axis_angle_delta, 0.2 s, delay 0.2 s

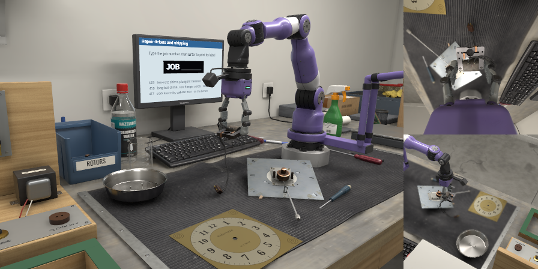R 365 43 159, 4 0 -100, 17 -98 0, 50. Camera 901 606 315, -60 -77 -22, -79 61 1

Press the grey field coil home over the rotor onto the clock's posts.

position: 0.0 0.0 0.0; gripper: 4.1
